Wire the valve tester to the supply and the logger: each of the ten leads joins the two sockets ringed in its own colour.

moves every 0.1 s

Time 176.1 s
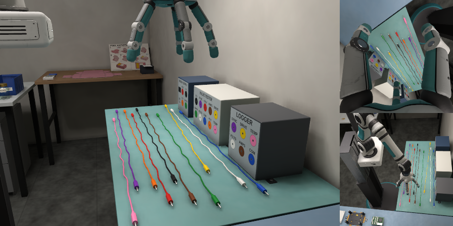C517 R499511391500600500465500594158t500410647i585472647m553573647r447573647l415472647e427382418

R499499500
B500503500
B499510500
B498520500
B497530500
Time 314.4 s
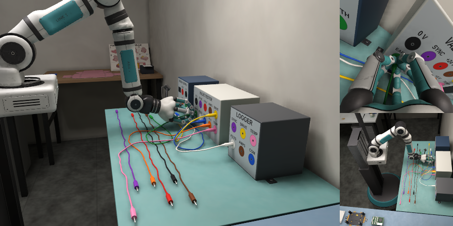C517 R522586525593528525516529406005t500490642i508497641m505507641r494511643l488493643e444469501

R511498502t501521484i471510472m485476476r513467470l533519466
R513498503t501520484
R515498503t500521483m482476473r519471470l533515468
R514498503
hold
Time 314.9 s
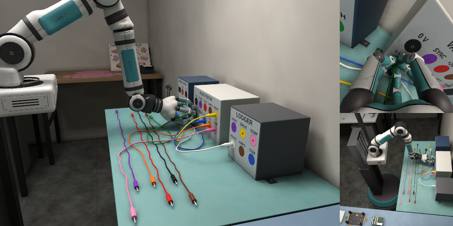C517 R524586525593529525516529406004t500491641i507498641m504507640r496512642l489493642e444469501

R514499503
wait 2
R507499501500500500500
R501499500
R499499499
R499499499
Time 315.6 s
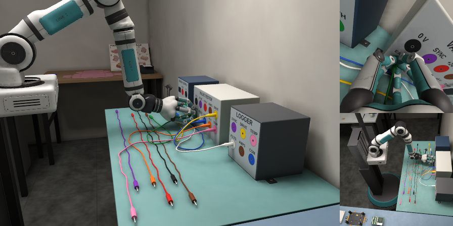C517 R524586525593529524516529406004t500491641i508497641m505507640r495512642l489492642e444468501

R499499499
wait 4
R498499499
hold
hold
Rt500511493i484505488m490486488r510483487l518509487
R497499499t500500499i499500500m500499500r500499500l501500500
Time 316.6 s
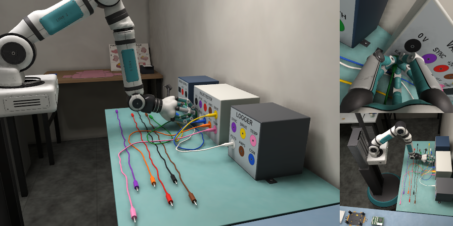C517 R524586525593529524516529406005t500490641i508497641m505507641r496512642l489492643e444468501

R496499498t500499500i501500500m501500500r499500500l499500500
R495498498
R491495497t500500499m500500499r500499499
R486490496t500500499i500500499r500500499l500500499
R481485495499499501500t500499499i501500499m501501499r499501498l499500498
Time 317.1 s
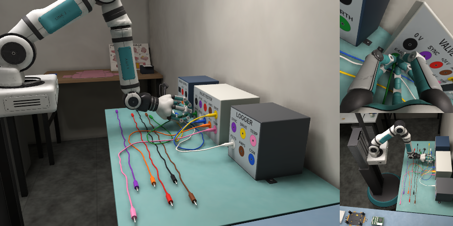C517 R519583524592529525516529406011t500487642i511496642m507509641r494515644l486491643e442466500

R479483496497499502500r499500498
R479483500493497504500t500495502i506498502m504505502r496502501l496501501
R480484504489494506500t500492504i508497504m505507504r495503503l494501503
R481486508485491509500t500492504i509497504m505507504r495503503l494501503
R481490512483489511500t500494503m504505504l495500503
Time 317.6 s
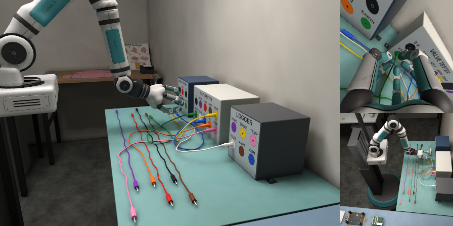C517 R508575527585544527524512404026t500479645i519493645m512516645r488518645l480492645e430451497

R481492514482487511500i504499502r497502502l497500502
R481494515482486511500t500498501m502502501
R481496515483485511500
R480498515483484511500i501500500
R481499515484484511500
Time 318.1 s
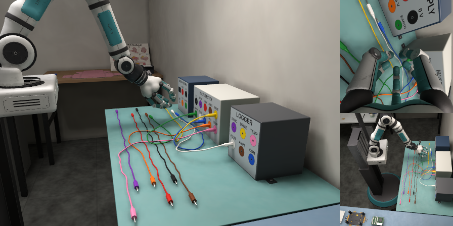C517 R497574535566569529550488414031t500477646i522493647m514519646r486519647l478492647e416441494

R481500515485483511500
R480502515486482511500
R481502515486482511500
R482503514487482511500
R482503514488481511500
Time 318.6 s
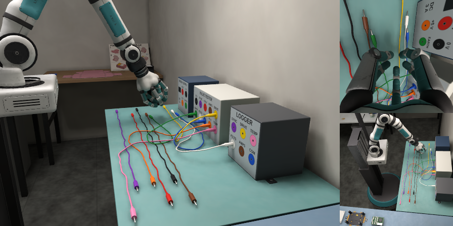C517 R486577544541588526578482440031t500477646i523493646m514519646r486519647l478492647e411438495

R482504514488481512500
R483504515489481512500
R484505513490481512500
R485505512490480513500
R487505511491481512500
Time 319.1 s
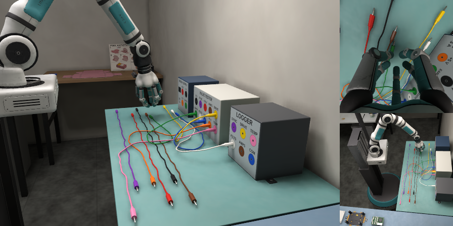C517 R477580551511598516597493476031t500477646i523493646m514519646r486519647l478492647e414442500

R489505509493484511500
R491503506495488509500
R495501503497492506500
R497500501
hold
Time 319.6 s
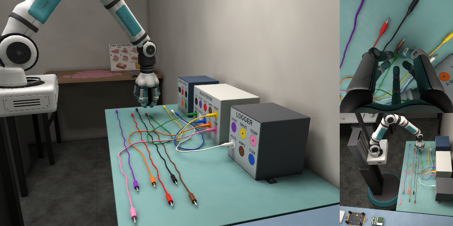C517 R473582554498599510600503492031t500477646i523493646m514519646r486519647l478492647e418446504

R499500499500500500500
hold
R500499498
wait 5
R500499499
hold
hold
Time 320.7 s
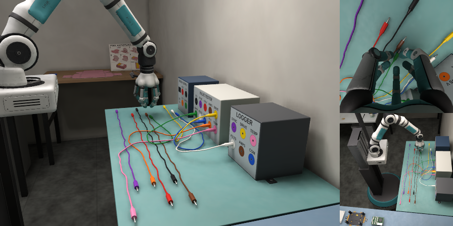C517 R473582554498599510600503492031t500477646i523493646m514519646r486519647l478492647e418446504

R500499499
hold
R499500500
R498504503
R497510507
R495518512500499500500
R494522516
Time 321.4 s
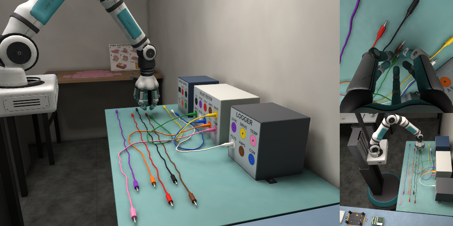C517 R472586557497599510600503493031t500477646i523493646m514519646r486519647l478492647e420449508

R495520514
R496515508
R498510503
R499507500
R499505499
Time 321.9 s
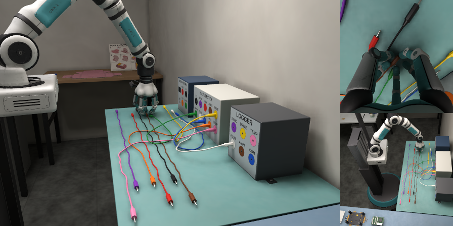C517 R471594562498599510600503493030t500477646i523493646m514519646r487518646l478492647e423454513

R499504499t500501500i499500500m499499500r500499500l502501500
R499502500t500505500i496501500m497497500r501498501l505502500
R499501501
R499501502t500505500i495502500m497496500r501498501l500501499
R498501502t500504500i495502500m498496500r498502501l500500499
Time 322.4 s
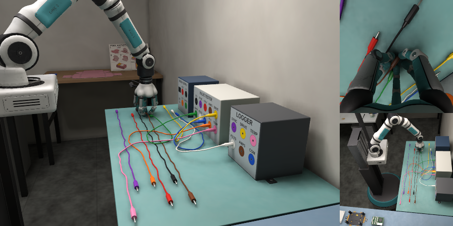C517 R471595563498599510600503493022t500481647i520493647m511516646r489515646l479493648e423454514

Ri495502500m498496500l501500499
R499500499t500501499i498501499m499498499r502497499l506502498
R499498498l506502498
R499496498t500501499i498501498m499499499r503495498l507502498
hold
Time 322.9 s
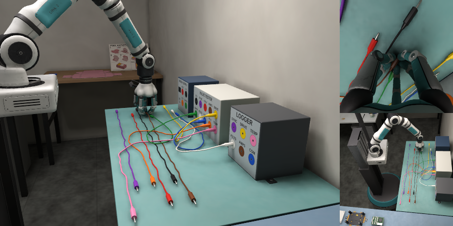C517 R470595563497599510600503493017t500484646i517495646m510513646r490515646l481493646e423454513

R499497499r501496499
hold
hold
R500499499
R500498499t500505498i491503496m496494497r505491495l510505495
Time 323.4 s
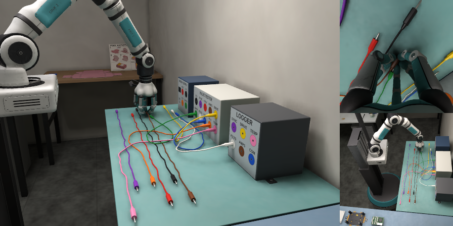C517 R470594564497599510600503493016t500485645i517495646m509512645r491515647l482492647e422454513

R500495499t500513493i480506488m489486489r511482487l520509487
R500491497t500519487i471509479m484478480r517474478l529512478
R500486493t500517488i474508480r515474478l527513478
R502482487t500515490r513474479l524514481
R505479480t500514491
